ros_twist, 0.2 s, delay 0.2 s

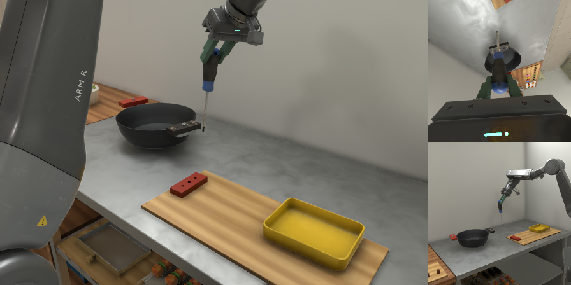R 268 608 1152, -43 45 -79, -82 -56 13, 32. Base. Camera 295 -232 1312, -2 91 -41, 100 3 1

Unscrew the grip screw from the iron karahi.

twist: {linear: {x: -0.004, y: 0.007, z: 0.005}, angular: {x: 0.04, y: -0.02, z: 0.02}}
gripper: {position: 0.023}
cmd_vel: {linear: {x: 0.000, y: 0.000}, angular: {z: 0.00}}
